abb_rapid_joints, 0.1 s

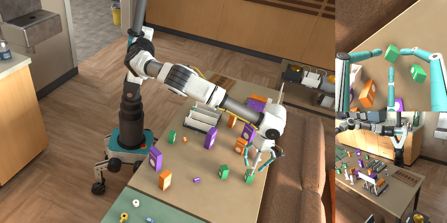R joints -43 126 20 57 -51 74 -21, 616 -571 878, 0 0 -100, -100 -9 0, 48, tips 0 -30 199, 26 15 199, -26 16 199. Torso joints 237. Base. Camera 236 -1366 1781, 0 78 -63, 99 7 8
MoveAbsJ [-42.6,126.1,20.1,57.1,-51.0,74.1,-21.4], vmax, fine, tool0;
g_MoveTo 47.7;
Set_thumb [0.0,-30.5,199.3];
Set_index [25.9,15.0,199.3];
Set_middle [-26.0,15.5,199.1];
Set_torso [237.3];
Set_base [0.0,0.0,0.0];

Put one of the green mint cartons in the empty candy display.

MoveAbsJ [-44.0,125.9,20.0,57.7,-50.8,72.2,-19.9], vmax, fine, tool0;
Set_thumb [0.0,-30.6,199.4];
Set_index [26.0,15.1,199.3];
Set_middle [-26.0,15.7,199.1];
Set_base [0.1,-0.1,0.0];
